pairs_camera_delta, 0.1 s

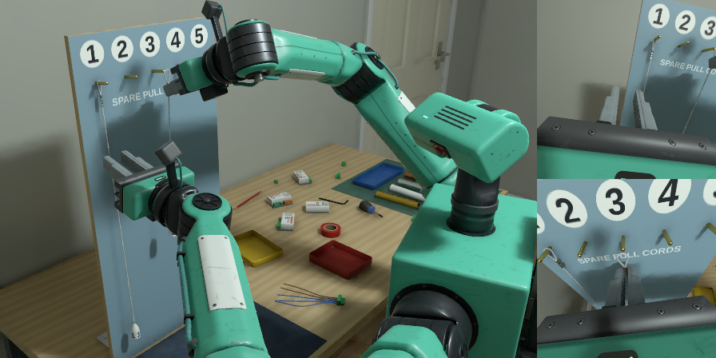R -172 -164 1007, -70 18 69, 62 -32 72, 6. L -236 -27 878, -71 -44 55, 69 -29 67, 22. Base. Camera 1608, 0 -92 -40

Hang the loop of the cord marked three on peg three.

R: position x=-8 y=-2 z=+7 rotation rx=+0.0 ry=+0.0 rz=+0.0 grip=+1 | L: position x=+0 y=+0 z=+0 | base forward=+0 left=+0 turn_left=+0.0
